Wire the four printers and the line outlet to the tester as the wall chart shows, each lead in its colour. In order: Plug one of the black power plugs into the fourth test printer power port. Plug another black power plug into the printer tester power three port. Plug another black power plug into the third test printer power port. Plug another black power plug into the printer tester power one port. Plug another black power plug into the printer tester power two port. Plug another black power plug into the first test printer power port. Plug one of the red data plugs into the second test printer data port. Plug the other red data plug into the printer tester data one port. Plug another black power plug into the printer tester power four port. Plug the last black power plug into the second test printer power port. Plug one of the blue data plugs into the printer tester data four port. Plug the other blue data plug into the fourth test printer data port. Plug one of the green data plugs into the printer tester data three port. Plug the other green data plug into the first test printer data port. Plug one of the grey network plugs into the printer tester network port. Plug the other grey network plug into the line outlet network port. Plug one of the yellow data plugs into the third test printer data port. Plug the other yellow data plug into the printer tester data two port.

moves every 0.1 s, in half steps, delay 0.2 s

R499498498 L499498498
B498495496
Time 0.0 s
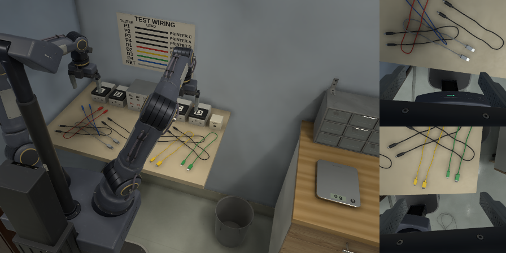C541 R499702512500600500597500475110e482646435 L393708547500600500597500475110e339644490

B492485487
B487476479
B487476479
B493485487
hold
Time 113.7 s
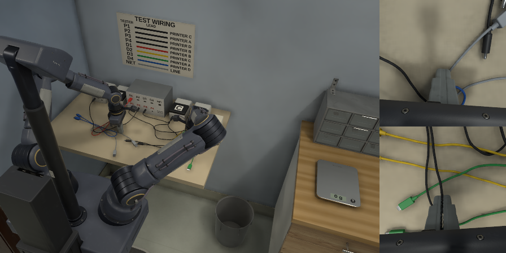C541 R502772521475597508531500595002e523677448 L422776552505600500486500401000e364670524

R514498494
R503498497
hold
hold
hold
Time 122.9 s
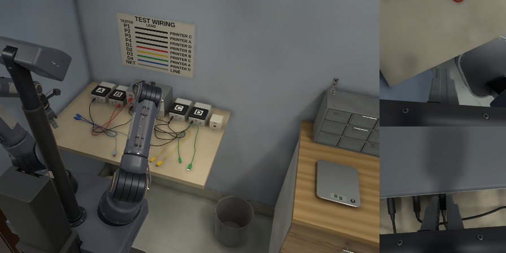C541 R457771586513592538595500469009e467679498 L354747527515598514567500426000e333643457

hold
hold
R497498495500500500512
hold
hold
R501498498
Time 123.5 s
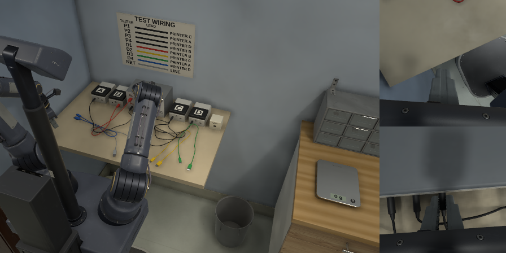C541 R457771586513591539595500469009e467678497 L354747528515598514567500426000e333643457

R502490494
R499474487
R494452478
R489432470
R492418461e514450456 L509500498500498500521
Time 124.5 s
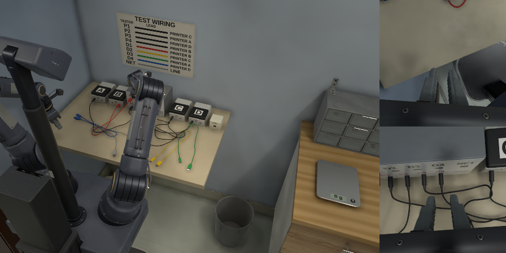C541 R455749575512592539596500471021e471662483 L358747528515598515570500429015e332643459

R545500419496490501500 L579510505505454497500
R544502423493490502500 L578510505505452497500
R541500424493490502500 L578510505505450497500
R539500426496490501500 L576510504507450496500e538506573
R542500420496488501500 L580510503507442498500e562504575
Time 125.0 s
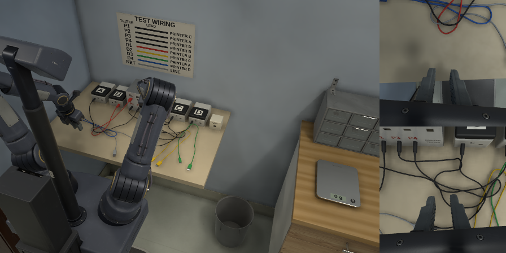C541 R466745552507593536598500480021e482652463 L379750530510597523591501458021e332645473

R546500415494486500500 L584510504507436498500e583508576
R552502406494486500500 L592512504508430500500
R555502399494486500500 L596514503510428501500
R555500397492484500500 L599514502510428501500
R555500397492484500500 L603514501508426502500
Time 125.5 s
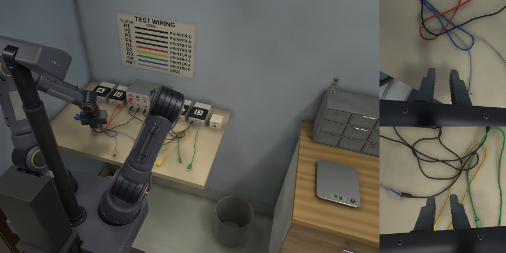C541 R478745531503595532600500492021e489647444 L401753531497595530600501509021e351647494

R555502397492486500500 L605514502507428504500
R555502399494486500500 L601516501507432504500
R555500397494486500500 L599516500505440504500
R555500397494486498500 L591518502504452501500
R553500398494486498500 L576520502504464501500e578562509
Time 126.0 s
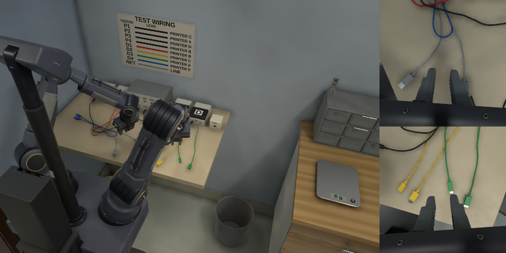C541 R493746503498596527600500506021e485644422 L429758532473592527572501569021e387658504

R549500404494488498500 L562522502504472501500
R544500415494492498500 L545522502502482501500
R538500428496494499500 L529522502500490500500
R533500441496494499500 L515516500
R526498451
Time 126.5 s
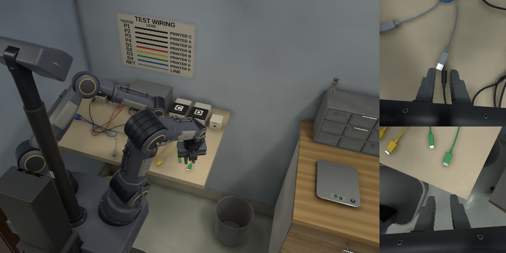C541 R509746475496597522598500518021e475643410 L452764533461591517540500592021e408673506

R514498471
R503498488
hold
hold
hold
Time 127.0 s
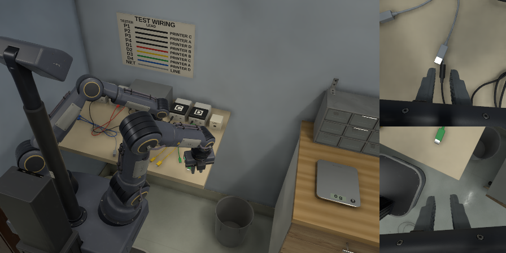C541 R515746464495598520598500520021e472643408 L454766533461591516538500593021e410676506

hold
R496500499
R494500498 L496498501
hold
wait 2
R498498499 L496516499500498500497
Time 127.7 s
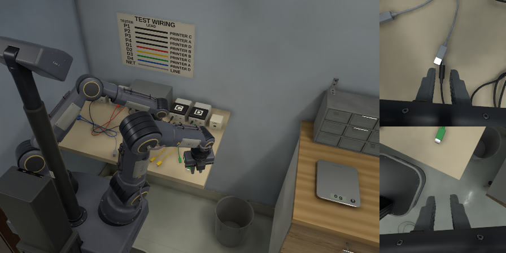C541 R515747464495598520598500520021e472643408 L453766533461591516538500592021e410675506

L494532498500498500497
L494540498500498500500
L496538499
L498530499
L497522497
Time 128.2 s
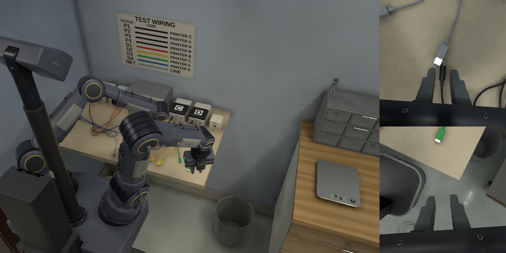C541 R515747464496598520598500520021e472643408 L453772533460591515537500593020e411678507

L499510498
L498502499
hold
L498502499500500500482
hold
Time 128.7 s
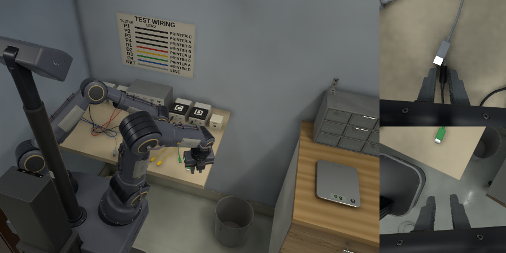C541 R515747464496598520598500520021e472643408 L453776533460590515537500593018e413680507

hold
hold
hold
hold
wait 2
L496484499
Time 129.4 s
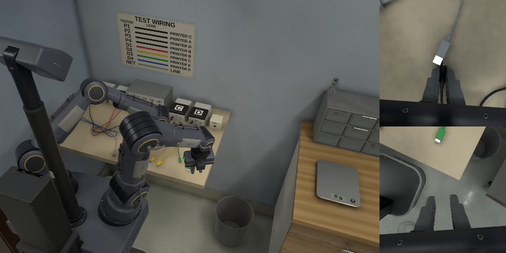C541 R515747464496598520598500520021e472643408 L453776533460590515537500593009e413680507

L495464503501502498500
L489440509501510498500
L481422516500518500500e461456500
L471412529500528500500
L461412543500536500500
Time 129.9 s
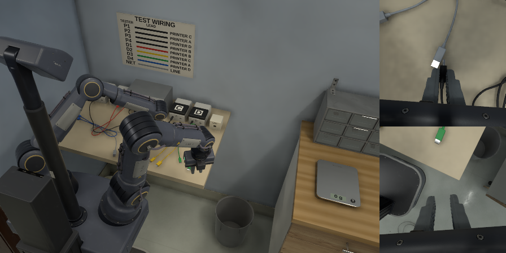C541 R515747464495598520598500520021e472643408 L452770534461591517540500592009e410676506

L447428558499542502500
L438450568499546502500
L429470578500550500500
L427484579500552500500
L426494581502554501500e412484520
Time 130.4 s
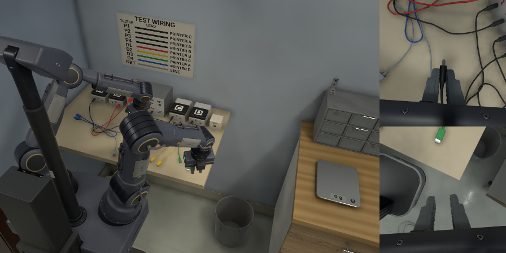C541 R515747464495598520598500520021e472642408 L439749550471591530572500570009e392663507

L429498578502554501500
L427498579500556500500
L430498576500554500500
L429504578500554500500
L429512578500552500500
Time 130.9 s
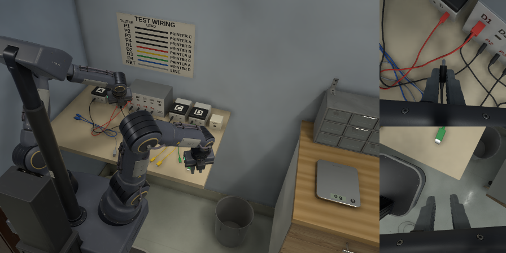C541 R515747464495598520598500520021e472642408 L420748572489591541597500525009e369658512

L432530573500548500500
L439548564500542500500
L452562553500536500500
L469568539500528500500e467550539
L481562530502518501500
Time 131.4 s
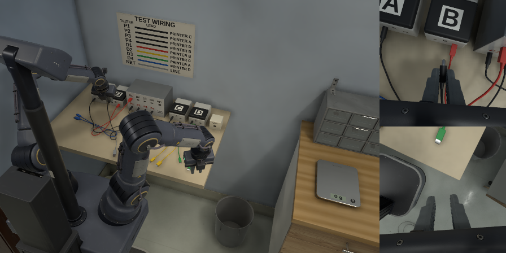C541 R515747464496598520598500520021e472642408 L402756591507591541598500481009e350664518

L489552524502510501500
L495536517
L501524511501502498500
L502510507
L500502500500500500500
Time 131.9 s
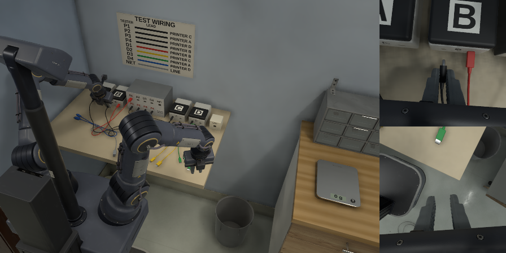C541 R515747464496598520598500520021e472643408 L399771599513591540595501469009e347675526

L499498498
hold
L500498500
L500498508504500499500
L502498515507500498500
L502498515
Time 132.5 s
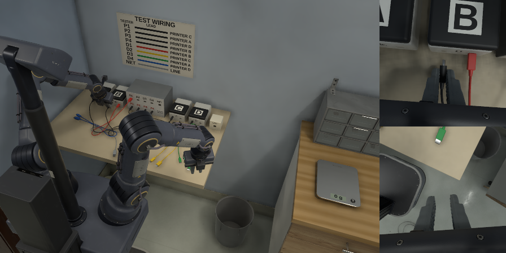C541 R515747464496598520598500520021e472643408 L399772600513591540595500469009e347676527

L503500513502500499500
L503500513
L505498514
L504498516
L505498518
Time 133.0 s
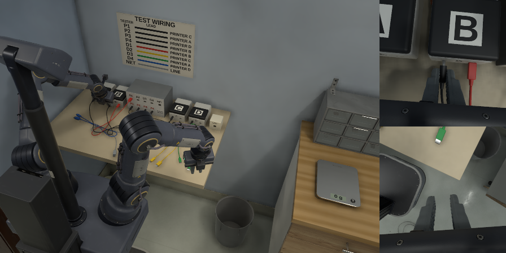C541 R515747464496598520598500520021e472643408 L400772603514589543595500469009e348677528

L505498520
hold
L502498507
L499498502
L498498499
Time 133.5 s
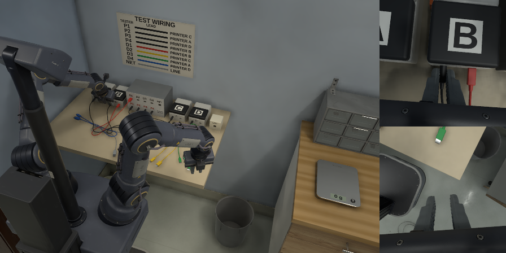C541 R515747464496598520598500520021e472643408 L400772605514590542595500469009e348679529

L499498498
hold
hold
L499498498500500500512
hold
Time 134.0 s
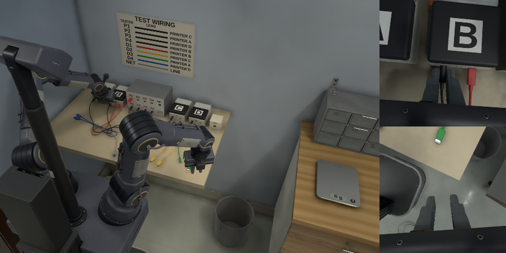C541 R515747464496598520598500520021e472643408 L400772605514589543595500469009e348678529

hold
hold
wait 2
L497490495
L495474486
L494454478
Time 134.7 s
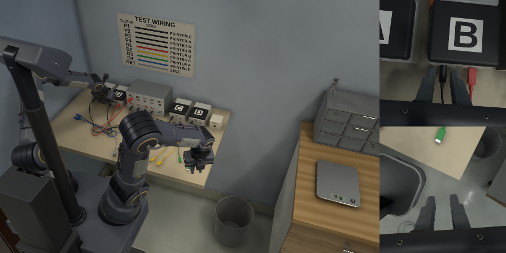C541 R515747464496598520598500520021e472643408 L400772605514589543595500469021e348678529

L491436466
L484420460500486500504e483448454
L475410454500462500500e499438444
L459422452498442499500
L439454457498430501500
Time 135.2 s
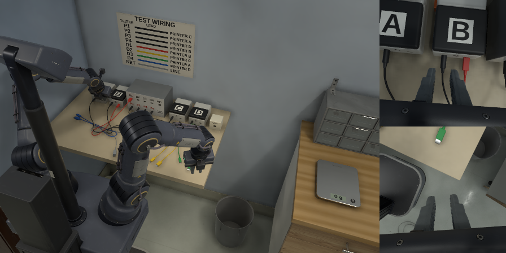C541 R515747464496598520598500520021e472643408 L398758598512589544596500473021e345669521

L423482462498424501500
L420498466498424499500
L422512468498424499500
L425524469498424499500
L431536471498426499500
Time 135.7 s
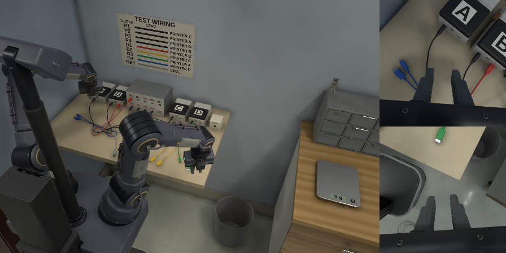C541 R515747464496598520598500520021e472643408 L382747587485590542594500535025e348657509

L439544473498432499500e508516523
L450548478498444499500
L457550482500454500500
L467544485500466500500
L476534487501480498500
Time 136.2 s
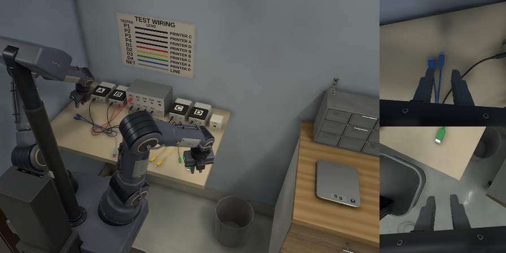C541 R515746464496598520598500520021e472642408 L364758580464590523554500584025e351659513

L486522492501492498500
L493510496500498500500
hold
hold
L501498498500500500500
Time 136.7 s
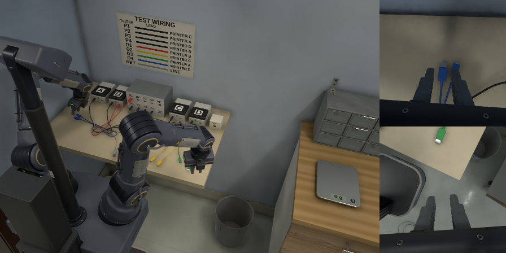C541 R515747464496598520598500520021e472643408 L359766578461591516538500593025e352662516

L507506496500500500483
L519518491
L524528490
L519536491500502500500
L512536493
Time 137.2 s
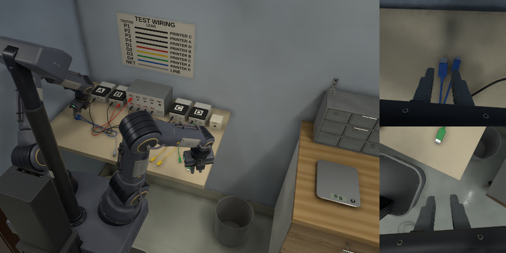C541 R515747464496598520598500520021e472643408 L362769577461591516538500593025e353663517

L505528497
L500516500501500498533
L498506499
L499502498500500500500
hold
